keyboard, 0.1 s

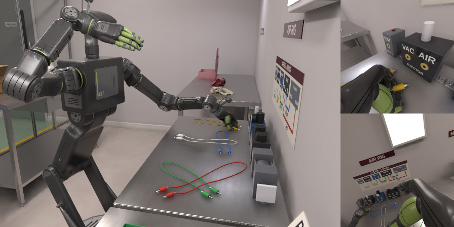R -154 39 1091, 55 56 62, 78 -10 -61, 96, tips 15 -12 123, 21 106 124, 4 106 125, -13 107 122, -28 104 102. L 358 524 1463, 38 87 -31, -61 -2 -79, 6, tips 18 -32 106, 18 -63 107, 6 -44 74, -10 -40 66, -21 -39 60. Base. Camera 520, 0 28 96, 100 0 0

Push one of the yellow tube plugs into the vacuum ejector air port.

L> x3 thumb -1 -1 0
